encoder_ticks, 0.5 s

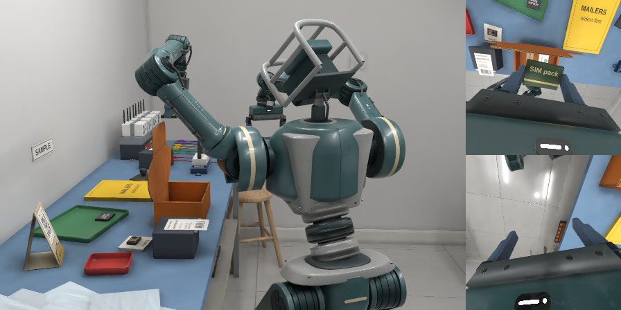R joints 115 14 -89 88 -66 97 -104, 417 -1 213, 0 0 -100, 0 100 0, 110. L joints -3 137 27 98 -47 100 -93, 359 343 337, 5 12 -99, 89 -46 -1, 68. Torso joints 271. Base. Camera -1219 651 590, 92 -30 -24, -31 -95 -1
3357,2206,1030,3051,1299,3153,865,110,2016,3609,2358,3161,1516,3185,986,68,271,0,0,2048

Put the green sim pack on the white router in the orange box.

3356,2206,1030,3052,1299,3152,865,110,1941,3566,2391,3354,1463,3041,1189,64,271,0,0,2048
